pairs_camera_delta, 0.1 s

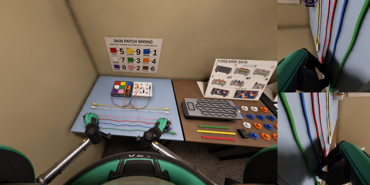R 188 229 598, 77 43 48, 7 -80 60, 0, tips 14 37 124, 16 58 127, 7 43 67, -10 40 59, -21 40 54. L -345 198 624, -76 34 55, -7 80 -60, 0, tips 14 -37 124, 16 -58 126, 7 -44 68, -10 -40 60, -21 -40 54. Base. Head 0 49. Camera 617, 0 -64 -77

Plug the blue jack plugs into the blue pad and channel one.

R: position x=-5 y=-16 z=-6 rotation rx=+0.0 ry=-0.1 rz=+0.7 thumb thumb_x=+2 thumb_y=+13 thumb_z=-4 index index_x=+3 index_y=-17 index_z=-6 middle middle_x=+0 middle_y=+0 middle_z=-2 ring ring_x=+0 ring_y=+1 ring_z=-2 little little_x=+0 little_y=+1 little_z=-1 | L: position x=+7 y=-16 z=-7 rotation rx=-0.3 ry=+0.1 rz=-0.1 grip=+1 thumb thumb_x=+2 thumb_y=-12 thumb_z=-3 index index_x=+3 index_y=+14 index_z=-5 middle middle_x=+0 middle_y=+0 middle_z=-2 ring ring_x=+0 ring_y=-1 ring_z=-3 little little_x=+0 little_y=+0 little_z=-2 | head pan=+0.0 tilt=-0.1
